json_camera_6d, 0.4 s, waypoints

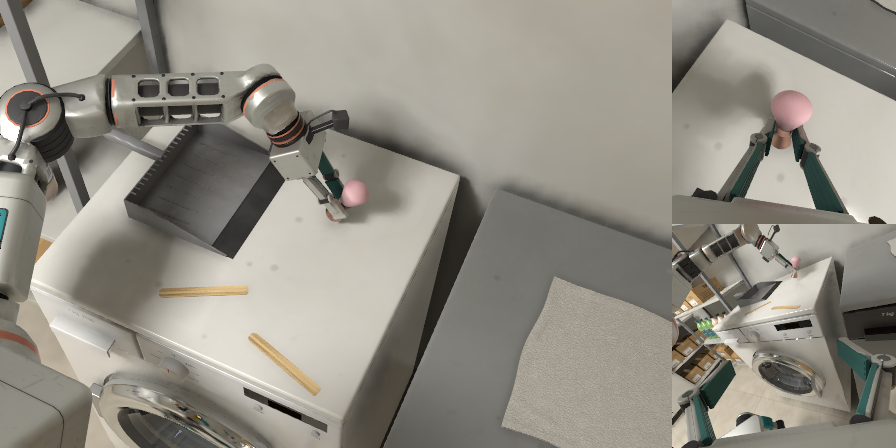R -62 437 969, -13 -56 82, 96 13 24, 144. L 6 -39 1353, 45 61 66, -17 78 -60, 27. Camera 1952, 3 -61 -79
{"right": {"position": [-0.062, 0.437, 0.969], "rotation": [0.243, -0.816, -0.525, 0.962, 0.133, 0.239], "gripper": 0.144}, "left": {"position": [0.006, -0.039, 1.353], "rotation": [0.876, -0.158, -0.456, -0.173, 0.780, -0.602], "gripper": 0.027}}

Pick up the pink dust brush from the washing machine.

{"right": {"position": [-0.062, 0.437, 0.968], "rotation": [0.244, -0.815, -0.526, 0.962, 0.133, 0.240], "gripper": 0.144}, "left": {"position": [-0.014, -0.006, 1.340], "rotation": [0.773, 0.507, -0.382, -0.635, 0.607, -0.478], "gripper": 0.000}}
